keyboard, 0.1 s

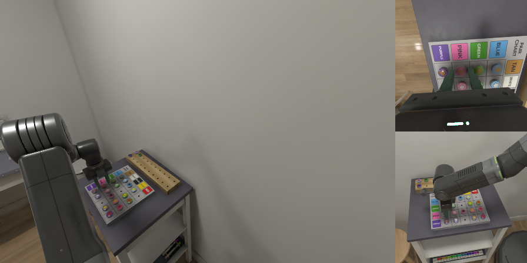R -485 637 593, -2 100 2, 66 0 75, 35. Camera 685, 0 49 87, 100 0 0

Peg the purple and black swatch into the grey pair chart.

> d3 r9 w12 j1
